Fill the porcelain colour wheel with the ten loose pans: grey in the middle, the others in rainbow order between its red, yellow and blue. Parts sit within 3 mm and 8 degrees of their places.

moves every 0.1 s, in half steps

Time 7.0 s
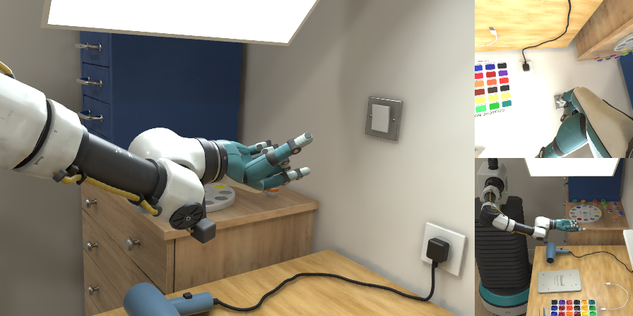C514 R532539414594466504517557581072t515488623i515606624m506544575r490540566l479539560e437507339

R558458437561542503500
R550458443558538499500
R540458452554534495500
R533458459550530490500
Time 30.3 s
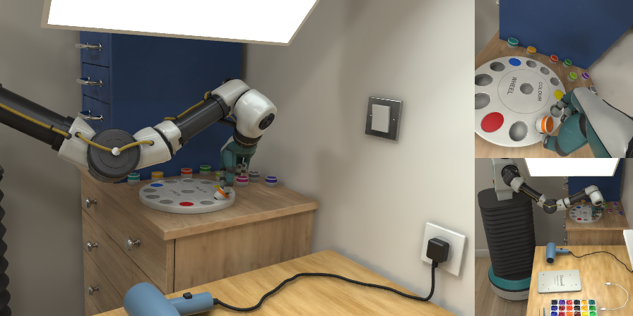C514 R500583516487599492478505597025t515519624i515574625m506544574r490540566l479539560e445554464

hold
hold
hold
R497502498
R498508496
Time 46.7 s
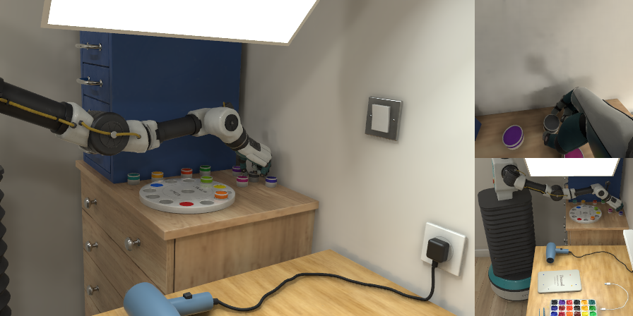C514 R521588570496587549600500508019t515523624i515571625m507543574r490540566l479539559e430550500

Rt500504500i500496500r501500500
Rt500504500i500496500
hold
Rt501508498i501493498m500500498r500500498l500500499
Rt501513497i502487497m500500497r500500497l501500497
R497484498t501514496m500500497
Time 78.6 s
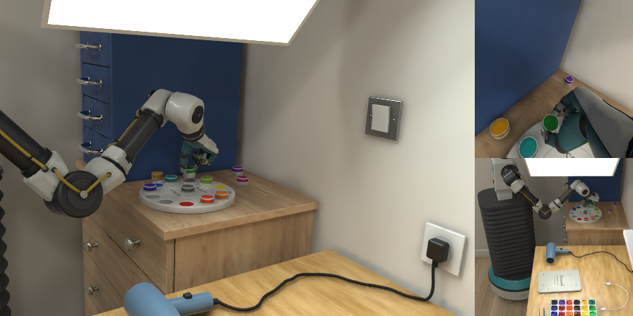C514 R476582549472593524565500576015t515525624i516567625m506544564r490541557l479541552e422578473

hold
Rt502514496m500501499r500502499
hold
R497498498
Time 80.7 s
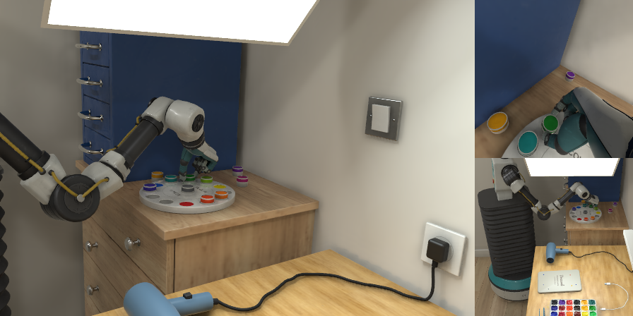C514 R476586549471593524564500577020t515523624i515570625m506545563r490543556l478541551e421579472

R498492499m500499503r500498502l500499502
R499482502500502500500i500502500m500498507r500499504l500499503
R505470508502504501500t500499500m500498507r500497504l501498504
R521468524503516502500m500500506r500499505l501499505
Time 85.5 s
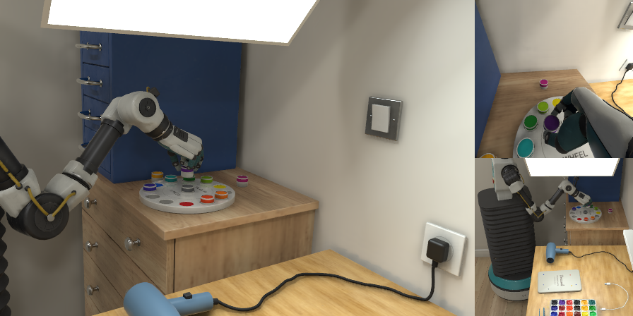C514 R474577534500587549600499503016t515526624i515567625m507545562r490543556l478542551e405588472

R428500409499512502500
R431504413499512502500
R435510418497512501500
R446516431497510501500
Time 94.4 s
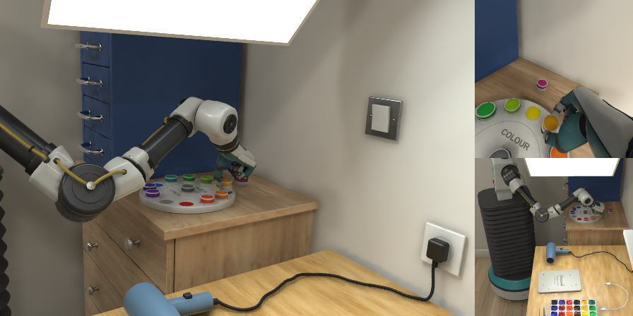C514 R501583527476593529577500564015t515526624i515567626m507545563r490543556l478542551e435569451

R497506498
R498508499
R497510501
R497510501
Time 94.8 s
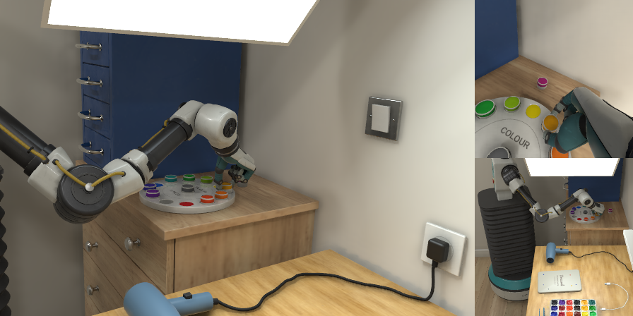C514 R501585527476593529577500564015t515526624i515567626m507545563r490543556l478542551e435570451

R497506501
R498500499
hold
Rt503514497
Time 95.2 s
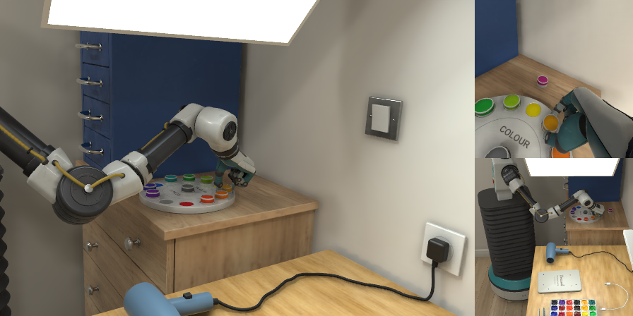C514 R501587527476593529577500564015t515526624i515567626m507545563r490543556l478542551e434570451

hold
Rt502510498i501489498
Rt499503499i500497499
Rt499499500i500502500
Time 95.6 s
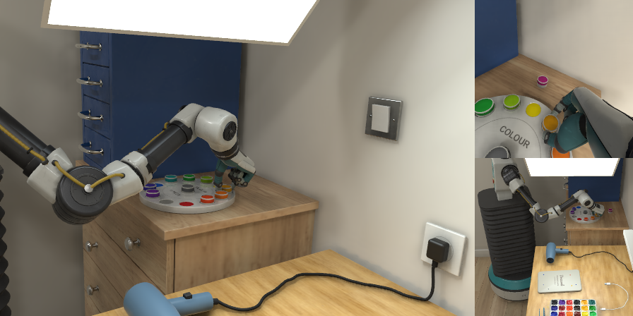C514 R501587527476593529577500564016t516525624i515567626m507545563r490543556l478542551e434570451

Rt499497500i501503500
hold
Ri500501500
Rt500497500i500504500m500499503r500498502l500499502
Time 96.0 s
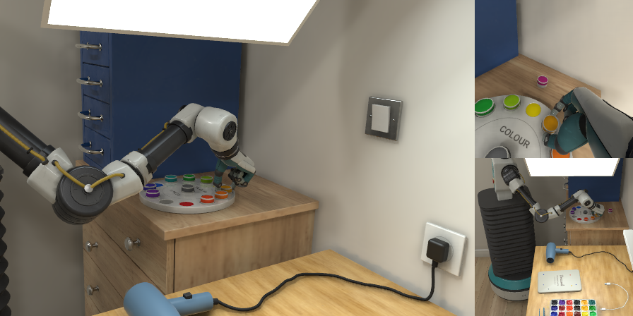C514 R501586527476593529577500564021t515522624i516570626m507545563r490543556l478542551e434570451

R496494500i499504500m500499506r500499504l500499503
R497490501r500498507l501498506
R498480503m499500506l501499504
R502470513497502498500m499500505r500500504l500500503
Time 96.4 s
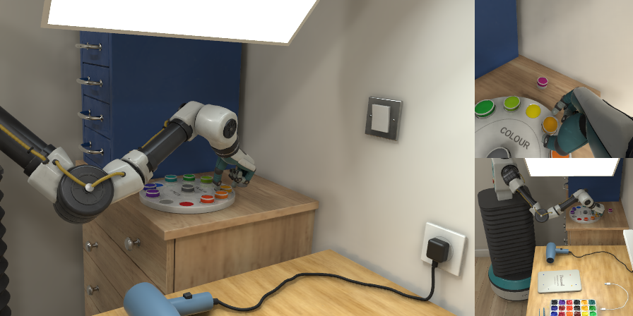C514 R501585527476593528577500564024t515520624i515574626m506544570r490541563l478540556e435570451

R509468536489506491500m500500505r500500502l500500502
R517472561483510485500m500500502r500500502
R524480589476514481500m500500501
R528488602472516481500m500500501r500500502l500500501
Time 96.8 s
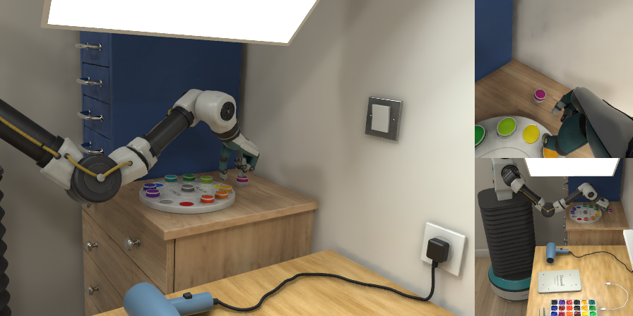C514 R506581539487597519581500558024t515520624i515574626m506544574r490541565l478540558e433568471

R529496605470516480500r500499501
R526502594472514481500
R518508571477512484500l501499501
R511510548484508488500
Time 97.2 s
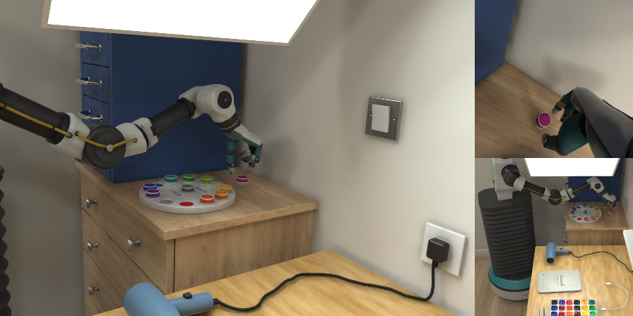C514 R511582555498600503586501551024t515520624i515574626m506544574r490540566l479539559e429557496

R505508524491504492500
hold
hold
hold
R496496500
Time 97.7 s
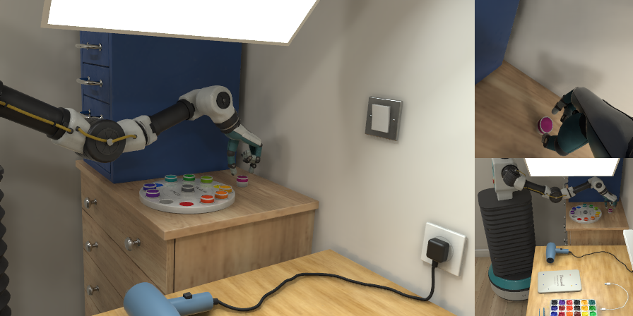C514 R512583557500600500586500550024t515520624i515574626m506544574r490540566l479539560e428554500

R496498500
R496508500
R497520501t500501500i500497499
R497524501t501506499i501493498m500500499r500500499l500500499
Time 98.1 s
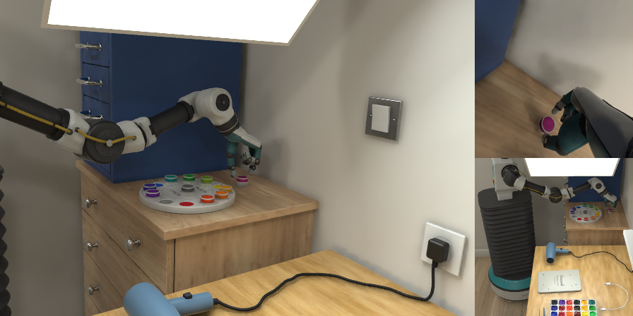C514 R512585557500600500586500550024t515520624i515574626m506544574r490540566l479539560e427555500

R498518499t500501500i500498500m499500500r500501500l500501500
R497508498t500505499i500495499m500500499r500501499l500500499
Rt501509498i501491498m500500497r500500497l500500498
Rt500499500i500501500m500500501r500500501l500500501
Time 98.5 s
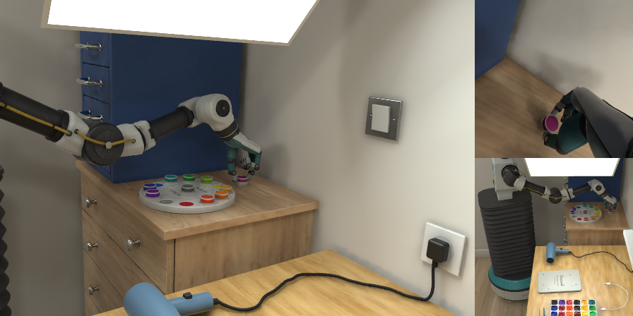C514 R512588557500600500586500550016t515525624i516568624m506544573r490540564l479539558e427555499

Rt500499501i500501501l500500501
Rt500505500i500496500m500500501r500500501l501500500
Rt501512498i501488498m500500497r500500497l501500497
Rt501514497i502487497
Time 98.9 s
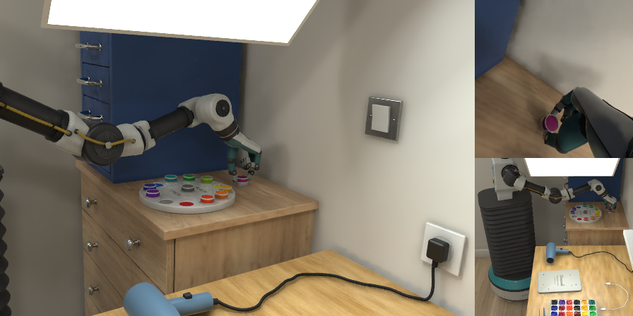C514 R512588557500600500587500550015t516525624i516568625m506543573r490540565l479539558e427555499

R497492498t501514497i502486497m500500497r500500497l500500497
R495472497m500500497r500500497l500500498
R489450491m500500497l500500498
R472442472i501487496m500500497r500500497l501501498
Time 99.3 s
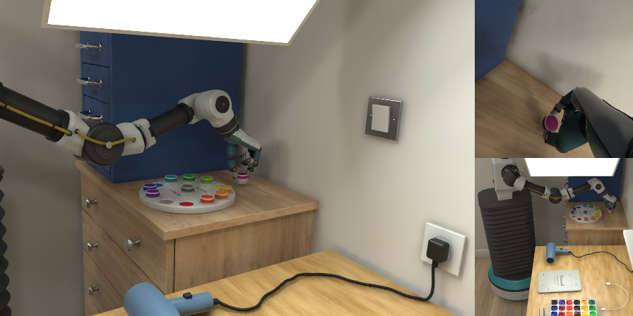C514 R511584557500600500587500550015t515526624i516567625m506543569r490540561l479539555e427555499

R453454449m500500497l501501498
R436470428m500500497r500501497l500501498
R426480417
R418490410m500501497l500501498
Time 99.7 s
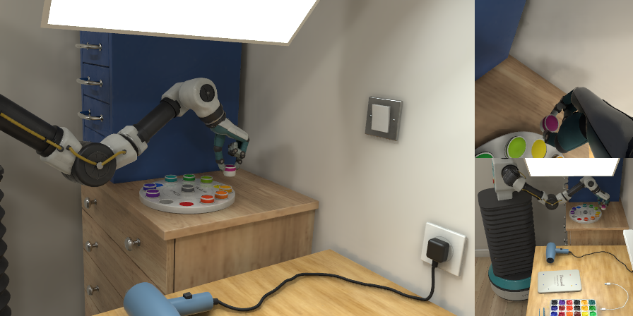C514 R501578545501600501587499550015t515526624i516567625m506543565r490541558l479541552e424568490

R416494409r499501499l500501499
R416496406
R416498406
R418500407m500501500r500501499
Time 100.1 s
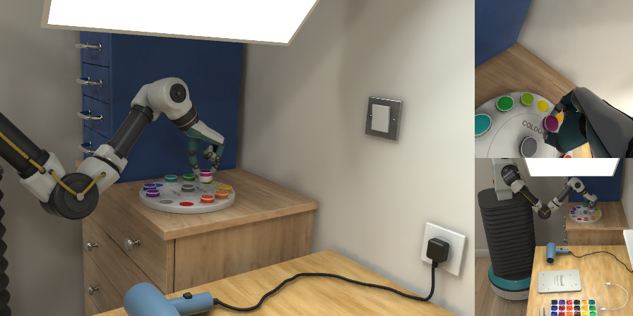C514 R485577527501600501587499550015t515526624i516567625m506544563r490542557l478542551e419580473

R418502410
R422508415
R429514423
R445520440
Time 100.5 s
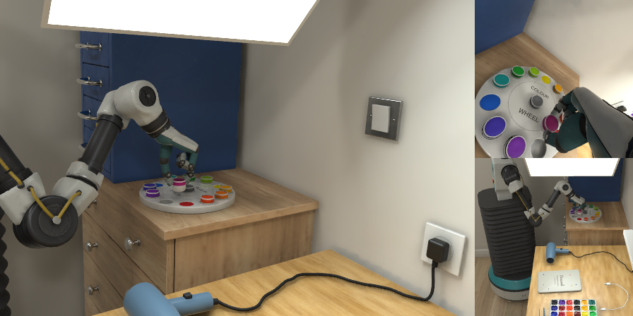C514 R471579510501600501587499550016t515526624i516567625m506545563r490542556l478542551e416585450

R460522458
R477516480499500502500
hold
hold
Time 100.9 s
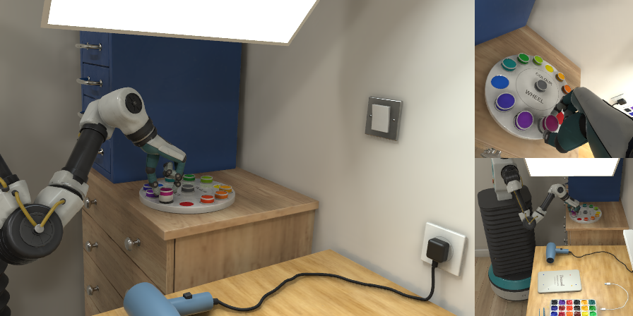C514 R466582504500600500587500550016t515526624i516567625m506545563r490542556l478542551e414585438

hold
hold
hold
hold
R499500502
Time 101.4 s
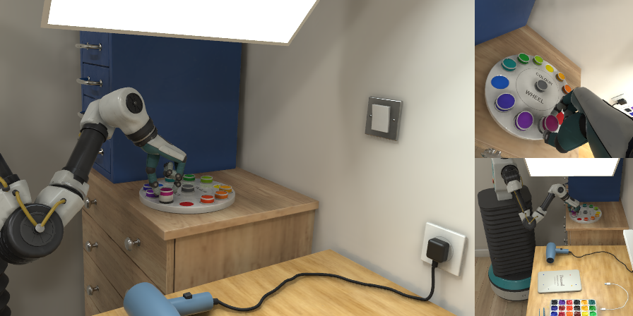C514 R466583504500600500587500550016t515526624i516567625m506545563r490542556l478542551e415585438

R499504502
R497508501
R497510501
R497510501
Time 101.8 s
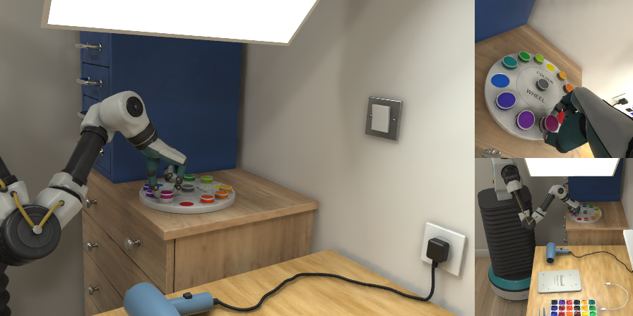C514 R467584504500600500587500550016t515526624i516567625m506545563r490542556l478542551e414585438

R497510501
R497508501
R496504502
R496500502
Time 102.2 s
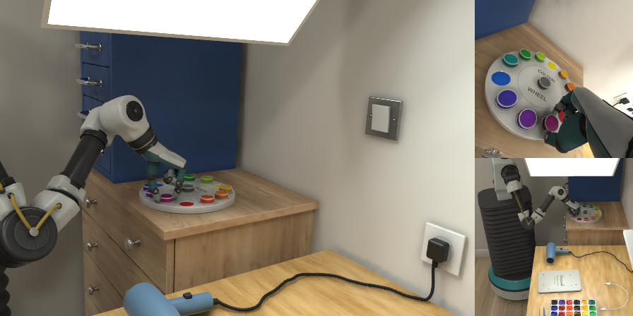C514 R467586504500600500587500550016t515526624i516567625m506545563r490542556l478542551e412586437

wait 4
Rt500507499i500493499
Rt499500500i500499500
Rt500498500i500502500
Rt500498500
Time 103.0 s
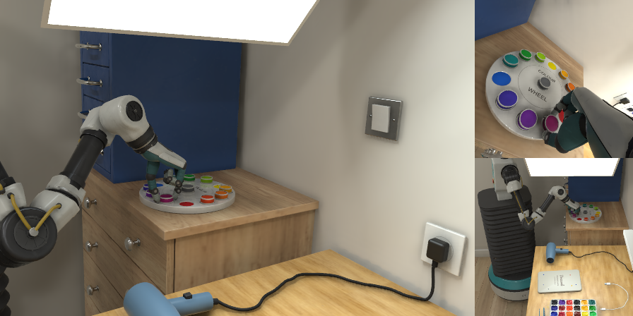C514 R466587504500600500587500550019t515524625i515569625m506545563r490542556l478542551e412586438

Ri500501500
hold
Rt500497500i500503500
R497494501
R497486501t500497500m500499504r500500503l500499501
R497472501i500502500m500498507r500499504l500498505
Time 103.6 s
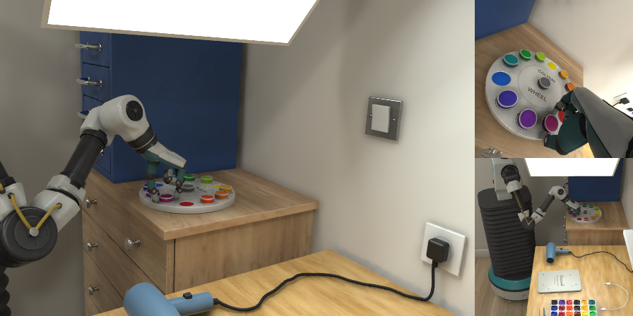C514 R466586504500600500587500550023t515521625i515572625m506545564r490542557l478541551e412586438

R502452504m500498508r500497504l500499504
R508434510m500500506r500499505l500499502
R517426515m500500504r500500504l500500502
R522430518r500501503
